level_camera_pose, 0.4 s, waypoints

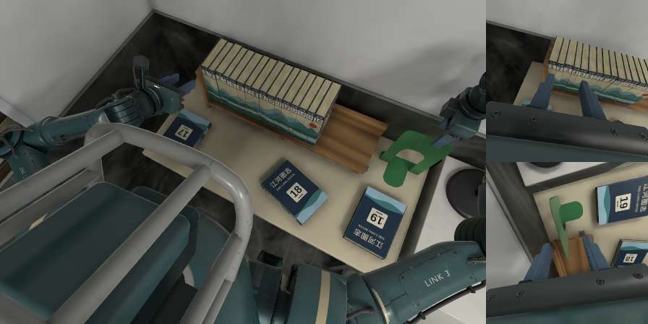R 459 675 338, -1 100 0, -50 0 -87, 50. L -196 600 476, 40 51 76, 89 1 -47, 41. Base. Camera 1695, -6 92 38, 100 7 0
R615669335499600500450500413050 L451650369540551576589501453041 B500500500

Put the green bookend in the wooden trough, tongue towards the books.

R617683338500600500453500412050
